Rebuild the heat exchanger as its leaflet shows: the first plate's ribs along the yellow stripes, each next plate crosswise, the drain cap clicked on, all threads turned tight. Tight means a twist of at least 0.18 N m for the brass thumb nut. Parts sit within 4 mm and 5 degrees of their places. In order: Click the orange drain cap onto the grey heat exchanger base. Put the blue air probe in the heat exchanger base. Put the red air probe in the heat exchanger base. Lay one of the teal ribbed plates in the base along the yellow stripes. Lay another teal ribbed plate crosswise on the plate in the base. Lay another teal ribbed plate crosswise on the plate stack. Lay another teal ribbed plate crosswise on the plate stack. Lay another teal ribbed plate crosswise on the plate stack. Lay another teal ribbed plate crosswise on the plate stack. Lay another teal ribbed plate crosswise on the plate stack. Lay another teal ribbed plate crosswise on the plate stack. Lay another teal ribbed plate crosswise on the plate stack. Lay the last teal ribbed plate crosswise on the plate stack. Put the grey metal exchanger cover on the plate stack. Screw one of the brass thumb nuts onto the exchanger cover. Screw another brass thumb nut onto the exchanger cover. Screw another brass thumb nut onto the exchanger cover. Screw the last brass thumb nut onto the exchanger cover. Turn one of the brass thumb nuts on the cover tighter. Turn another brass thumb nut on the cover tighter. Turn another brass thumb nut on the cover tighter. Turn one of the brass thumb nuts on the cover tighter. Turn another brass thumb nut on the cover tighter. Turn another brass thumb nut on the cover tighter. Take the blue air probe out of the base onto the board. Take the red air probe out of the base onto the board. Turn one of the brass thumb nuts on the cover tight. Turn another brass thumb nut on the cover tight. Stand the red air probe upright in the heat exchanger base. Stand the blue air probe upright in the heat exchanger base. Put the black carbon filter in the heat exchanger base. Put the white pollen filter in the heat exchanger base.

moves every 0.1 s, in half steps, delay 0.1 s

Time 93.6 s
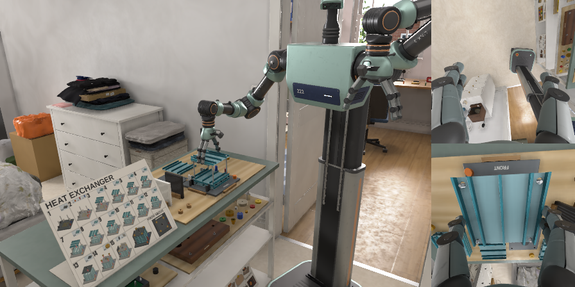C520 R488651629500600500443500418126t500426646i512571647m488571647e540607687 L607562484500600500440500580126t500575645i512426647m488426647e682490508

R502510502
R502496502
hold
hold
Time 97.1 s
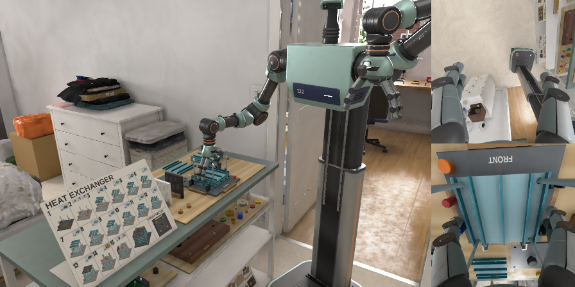C520 R488673629500600500443500418126t500419642i512579644m488579644e549614681 L607562484500600500440500580126t500575645i512426647m488426647e682490508

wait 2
R500496500
R500480500
R502456500
R502424502
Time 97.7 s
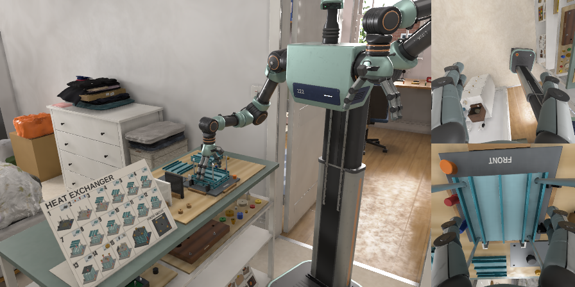C520 R488670629499600500443500418126t500419642i512580643m488580643e548614681 L607562484500600500440500580126t500575645i512426647m488426647e682490508

R502398502
R499380504500506500500
R494384511500514498500
R466438542500536498500
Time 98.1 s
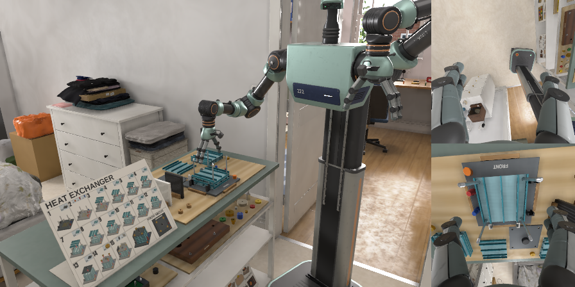C520 R487648629499600500440500420126t500419642i512580643m488580643e540606688 L607562484500600500440500580126t500575645i512426647m488426647e682490508

R439504573498558500500
R425538588498570500500
R422548593498576500500
R420552593500580500500
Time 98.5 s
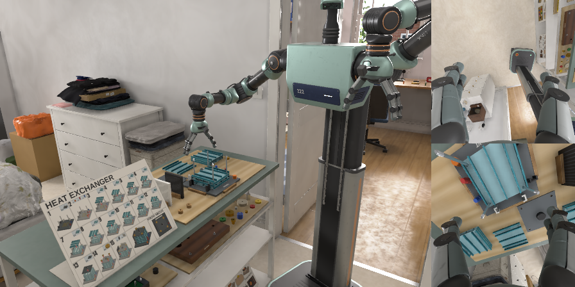C520 R474648644500600500412500453126t500419642i512580643m488580643e531590700 L607562484500600500440500580126t500575645i512426647m488426647e682490508

R420550591500582502500
R423550589500580502500
R425550588502578502500
R431554579502570502500
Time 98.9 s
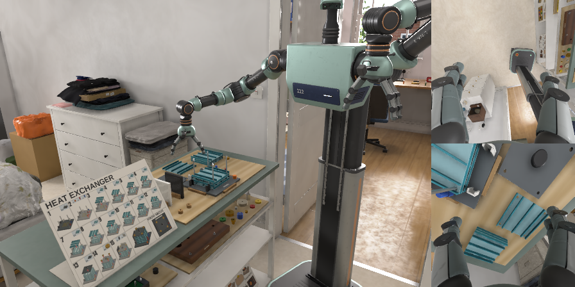C520 R457660665500600500401501512126t500419642i512580643m488580643e528588699 L607562484500600500440500580126t500575645i512426647m488426647e682490508

R439556571500562502500
R453560553500550502500
R473562531502534502500
R489548512502520500500
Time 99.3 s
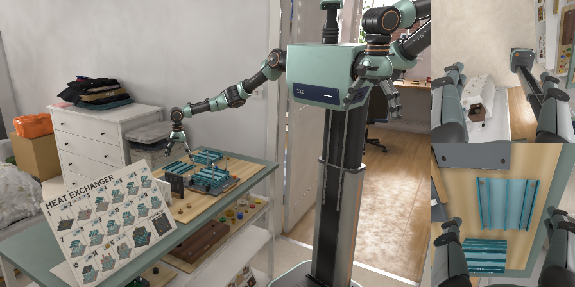C520 R445672679500600499415501553126t500419642i512580643m488580643e522593688 L606562484500600500440500580126t500575645i512426647m488426647e682490508

R500522500
hold
hold
R502500500
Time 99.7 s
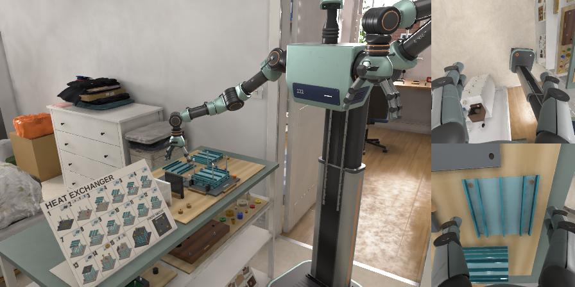C520 R444677679500600500418500558126t500419642i512580643m488580643e520594682 L607562484500600500440500580126t500575645i512426647m488426647e682490508

R504514499
R505528497
R503532497
R502524500502500502500
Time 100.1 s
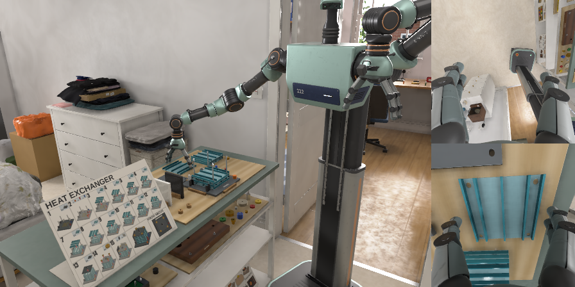C520 R444682679500600499418500557126t500419642i512580643m488580643e519595680 L607562484500600500440500580126t500575645i512426647m488426647e682490508

R502514500
hold
hold
hold
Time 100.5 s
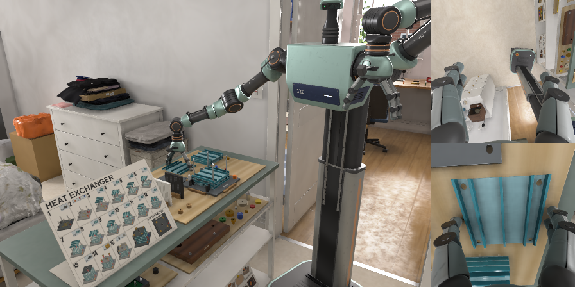C520 R444685679499600500418499557126t500419642i512580643m488580643e518596677 L607562484500600500440500580126t500575645i512426647m488426647e682490508

R502496500
R502486500e498488498 L502488500e498488500
R504472501e497474497 L502474500e498472500
R504462501e497464495 L504464501e498464500
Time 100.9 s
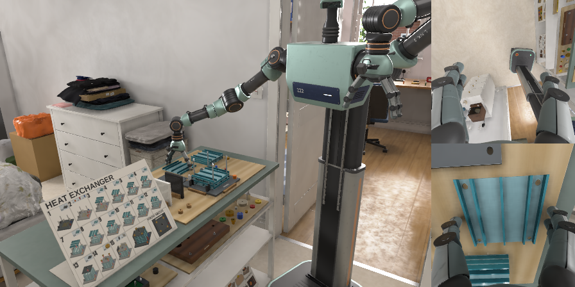C520 R444683679499600500418499557126t500419642i512580643m488580643e518595677 L606560484500600500440500580126t500575645i512426647m488426647e682489508

R504466501e497466495 L506466501e498466500
R504478501e497480495 L504480501e498478500
Re497494497 Le496492501
hold
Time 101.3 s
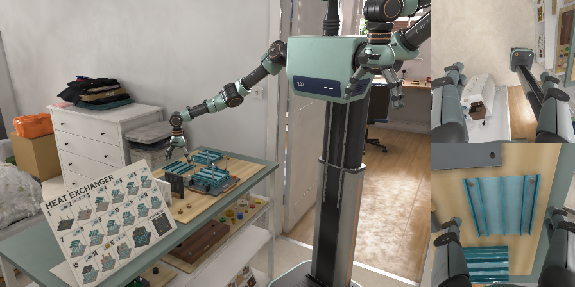C520 R444677679499600500418499557126t500419642i512580643m488580643e518588677 L607554484500600500440500580126t500575645i512426647m488426647e682482508

hold
R500498500500500500500
Rt500503502i500499501m500499501
R502508500t500507503i500494503m500495503
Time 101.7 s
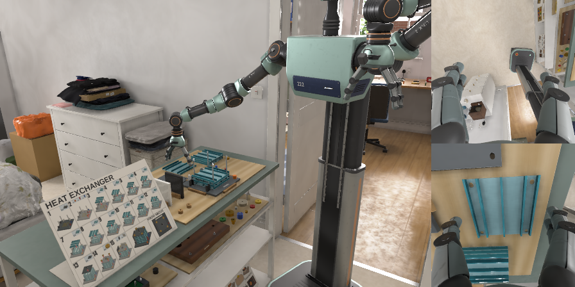C520 R444677679500600500418500557126t500419642i512580643m488580643e518588677 L606554484500600500440500580126t500575645i512426647m488426647e682482508

R504524501
R502536500i500494503m500494503
R500526498t500501501i500495501m500494501
R502494492i500496500m500494500
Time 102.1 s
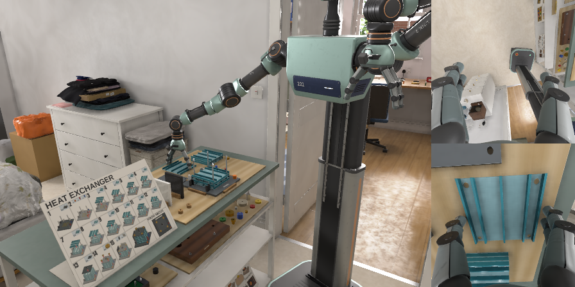C520 R444683679500600500418500557126t500426645i512574646m488574646e515587671 L607554484500600500440500580126t500575645i512426647m488426647e682482508

R504470491500500500500t500502500i500499500m500499500 L504498501
R506458491t500504501i500496501m500496501
R505454485t500511504i500490503m500491503
R504442452t500502500i500497500m500497500
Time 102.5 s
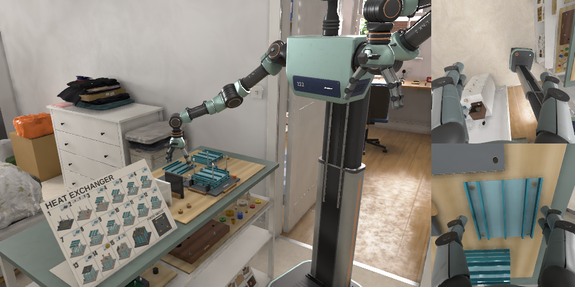C520 R444677677500600500418500557125t500428646i512570647m488570647e518589675 L607554484500600500440500580126t500575645i512426647m488426647e682483508

R506432417t500502499i500497499m500497499
R506434409500500498500
R506444417t500502499i500497499m500497499
R504468452t500503500i500496500m500496500
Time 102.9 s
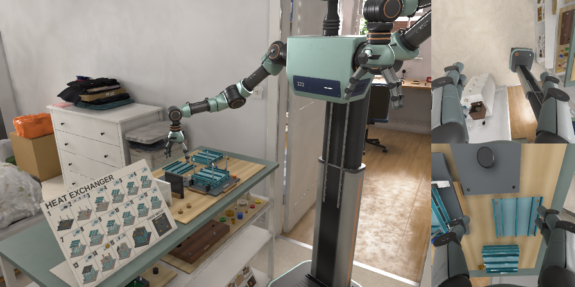C520 R445664660500600501418500557116t500432646i512565647m488565647e521591678 L607554484500600500440500580126t500575645i512426647m488426647e682482508

R503488486t500504500i500495500m500495500
Rt500504500i500495500m500495500
Ri500495500m500495500
R502498502t500503500i500495500m500495500
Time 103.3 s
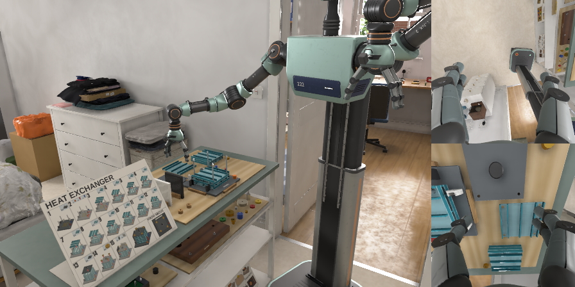C520 R445662656500600500418500557105t500437646i512559647m488559647e521591677 L607554484500600500440500580126t500575645i512426647m488426647e682483508

Rt500503499i500495500m500495500
R500496498t500504499i500495500m500495500
Rt500504500i500495500m500495500
Rt500504500i500495500m500495500
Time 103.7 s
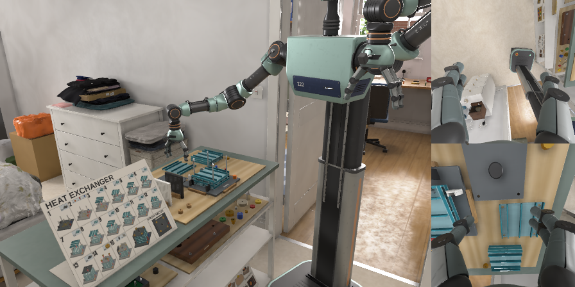C520 R445661656500600500418500557095t500441645i512553647m488553647e521591677 L607554484500600500440500580126t500575645i512426647m488426647e682482508

Rt500504500i500495500m500495500
Rt500504500i500495500m500495500
R502498500t500505500i500495500m500495500
Rt500505500i500495500m500495500
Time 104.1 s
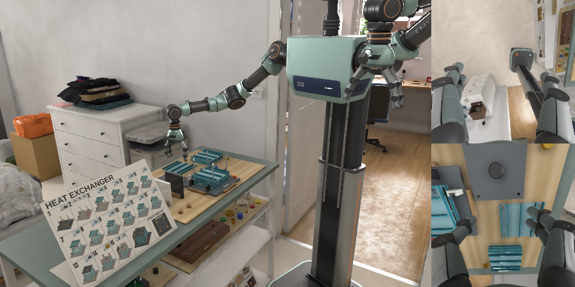C520 R445661656500600500418500557085t500445645i512548647m488547647e521591677 L607554484500600500440500580126t500575645i512426647m488426647e682483508

Rt500505500i500495500m500495500 B494500491
Rt500504500i500495500m500495500 B484499475
Rt500504500i500495500m500495500 B473499457
Rt500504500i500495500m500495500 B465499446
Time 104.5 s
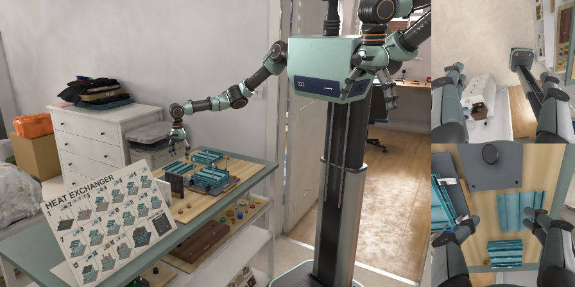C520 R450662667501600501421500561074t500451645i512542647m488542647e525591682 L602555486500600501444500583126t500575645i512426647m488426647e681483508

Rt500504500i500495500m500495500 B461500441
Rt500504500i500495500m500495500 B461499442
Rt500505500i500495500m500495500 B468499450
Rt500505500i500495500m500495500 B477500462
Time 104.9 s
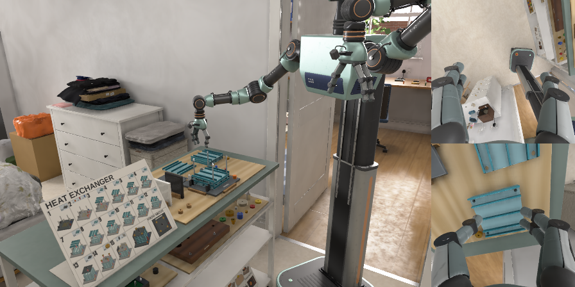C520 R477661708500600500433500574063t500456645i512536647m488536647e552591708 L597554505500600500459500591126t500575645i512426647m488426647e676483509

Rt500505500i500495500m500495500 B489500481
Rt500505500i500495500m500495500
Rt500505500i500495500m500495500
Rt500505500i500495500m500495500
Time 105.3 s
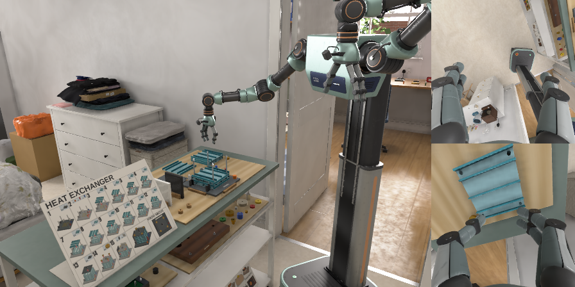C520 R485661717500600500437500577052t500462645i512531647m488531647e563591716 L594554507500600500464500593126t500575645i512426647m488426647e672482510

Rt500505500i500495500m500495500
Rt500505500i500495500m500495500
Rt500505500i500495500m500495500
Rt500505500i500495500m500495500
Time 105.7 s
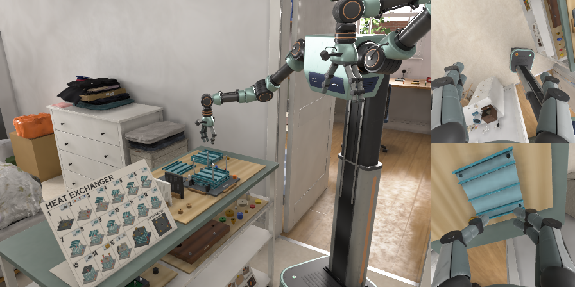C520 R485661717500600500437500577040t500467646i512525647m488525647e563591716 L593554507500600500463500593126t500575645i512426647m488426647e672483509

Rt500505500i500495500m500495500
Rt500505500i500495500m500495500
Rt500505500i500495500m500495500
Rt500505500i500495500m500495500
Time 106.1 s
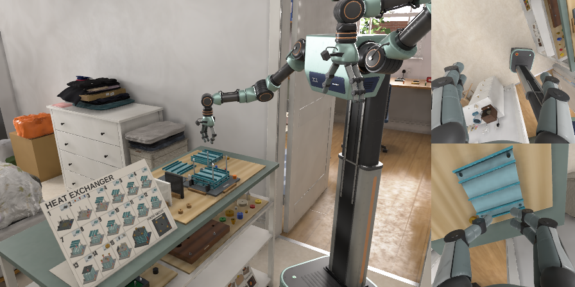C520 R484661717500600500437500577029t500473646i512519647m488519647e563591716 L593555507500600500463500593126t500575645i512426647m488426647e672482510

Rt500505500i500495500m500495500
Rt500505500i500495500m500495500
Rt500505500i500495500m500495500
R502498500t500505500i500495500m500495500
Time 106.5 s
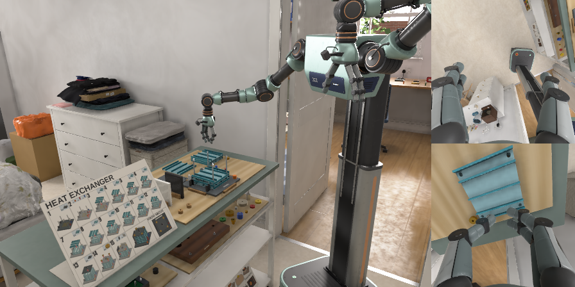C520 R485661717500600500437500577017t500479646i512514647m488513647e563591716 L594554507500600500463500593126t500575645i512426647m488426647e672483510

Rt500505500i500495500m500495500
Rt500505500i500495500m500495500
Rt500505500i500495500m500495500
R504478491t500505500i500495500m500495500
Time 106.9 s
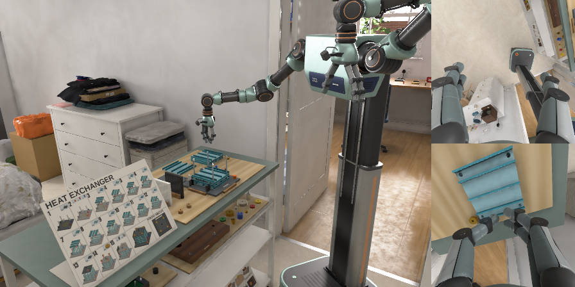C520 R485661717500600500437500577005t500485646i512508647m488508647e563591716 L593554507500600500463500593126t500575645i512426647m488426647e672482510

R505448477500498500500t500505500m500497500
R504440444500494500500t500505500
R506454407500492500500t500505500
R506466380500490500500t500503499i500497499m500497499
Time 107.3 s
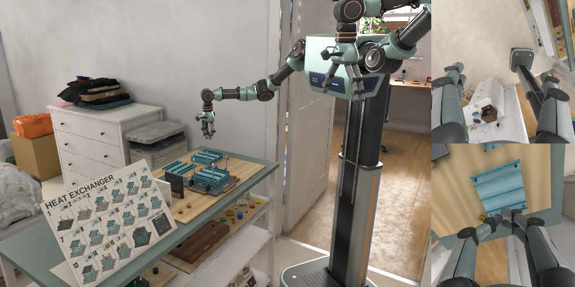C520 R485652708500600500435500576000t500491646i512504647m488504647e564591717 L594554508500600500463500593126t500575645i512426647m488426647e672483510

R504474378500490500500t500508496i500493497m500493497
R505478374500488500500t500511494i500491495m500490495
R509480377500488500500t500510495i500492496m500492496
R509480377498488500500t500503499i500498499m500498499
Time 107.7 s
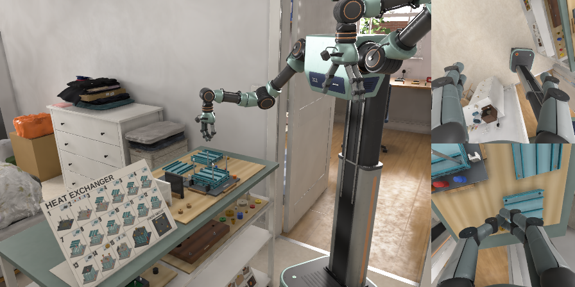C520 R486647681500600500428500570000t500495644i512501646m488502646e563598703 L593555507500600500463500593126t500575645i512426647m488426647e672482510

R506480379498488500500t500500501i500501500m500501500
R506480379500490500500t500501500i500499500m500499500
R507480377500490500500i500499500m500499500
R506484379500490500500t500501499
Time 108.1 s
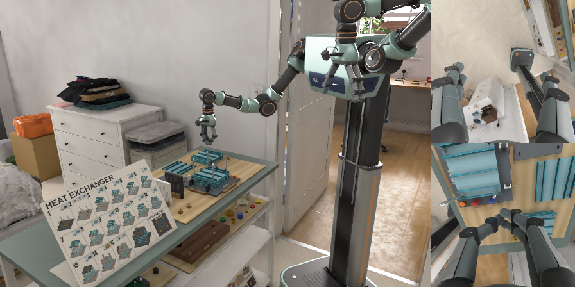C520 R487643654500600500423500564000t500494645i512503646m488503646e561603681 L594554507500600500463500593126t500575645i512426647m488426647e672483510

R507490377500490500500
R507510403500490500500i500499499
R505536442
R503538478i500499499
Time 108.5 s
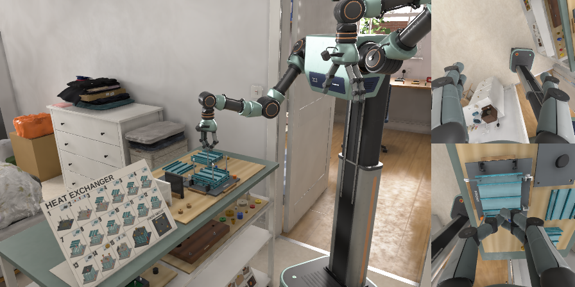C520 R488644630500600501419500558000t500494645i512503646m488503646e560601660 L594555507500600500463500593126t500575645i512426647m488426647e672483510

R500518498
R501504504498498502500
hold
hold
